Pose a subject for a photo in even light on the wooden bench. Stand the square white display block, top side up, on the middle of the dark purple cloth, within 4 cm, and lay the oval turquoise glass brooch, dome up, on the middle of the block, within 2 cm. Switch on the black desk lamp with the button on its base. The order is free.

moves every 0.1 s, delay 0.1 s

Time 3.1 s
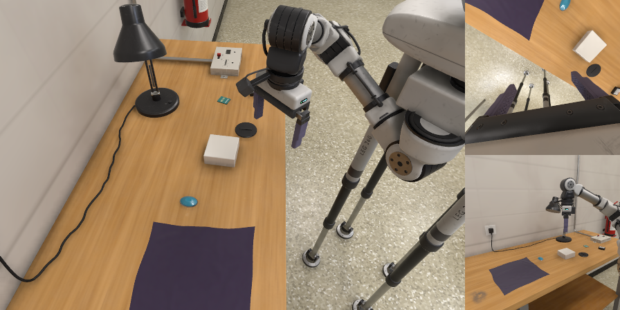C548 R522617370500600500438500578110e563601438

hold
R495506507500501500500e508498504
R488516517500503500500e516498509
R481524527500509500500e517505513
R476529532500515500500e517506513
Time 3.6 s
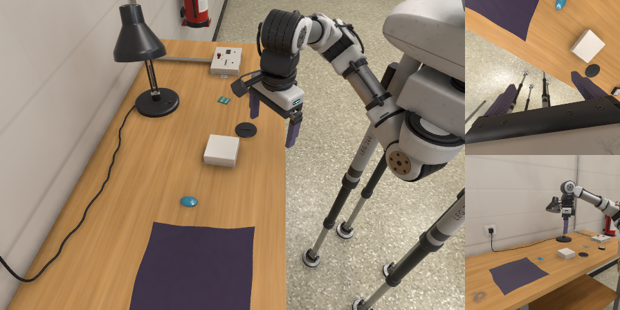C548 R519621374501600500440500580110e567600440

R474532534500519500500e520501511
R474533535500520501500e517502509
R475532535500520501500e511508509
R474532535500519501500e505512508
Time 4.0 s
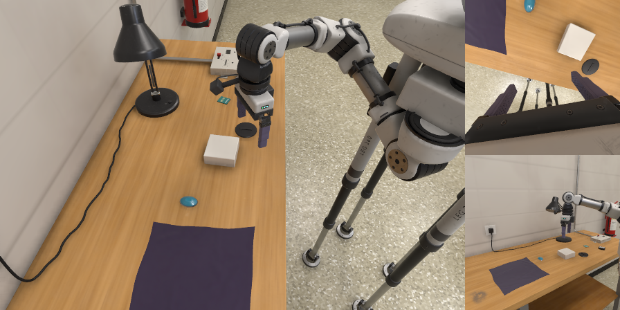C548 R509634388501600500464501593110e574602444

R474532535500520500500e501513506
R475532535500520500500e499514505
R475533534501520501500e498514504
R476535532501520501500e497515504
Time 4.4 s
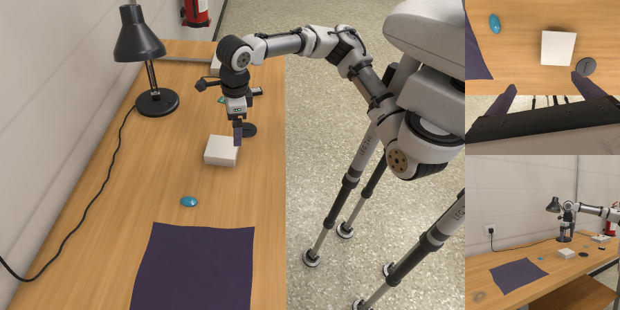C548 R498648403501600499492501600110e575607447

R479537528500517501500e497516504
R483539522500513500500
R489536514500508500500
R494529507501504501500
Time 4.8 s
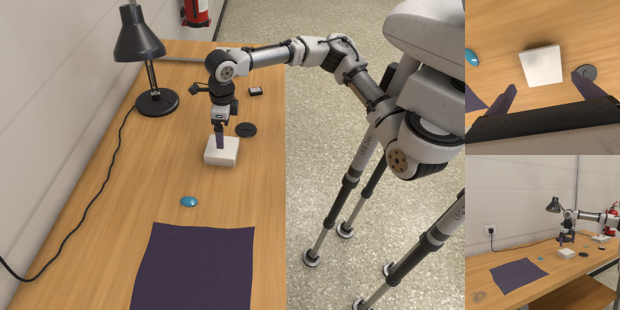C548 R490664414501600500515500599110e573614449

R498518502
R500507500
R500501500500500500500
R500500500
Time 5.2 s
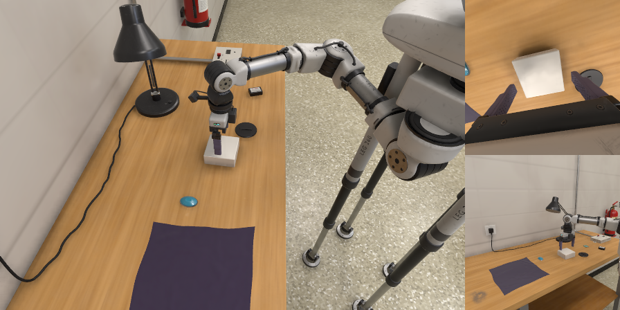C548 R489670415500600500517500599110e572619450

hold
R500504498
R501510496e499502500
R501515496e500504501
R501516498e499507501
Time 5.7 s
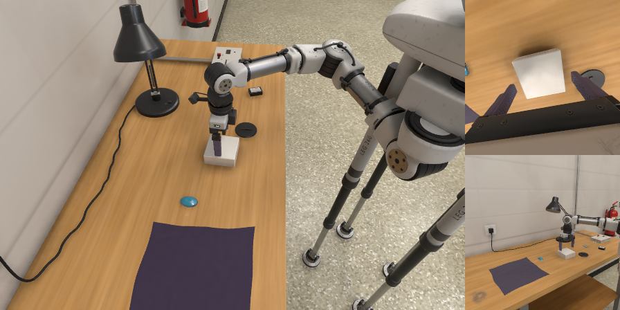C548 R489672414500600500517500599110e572620450

R500516499e501508502
R500516500e499508501
R500516500e499508501
R500515500e500506501
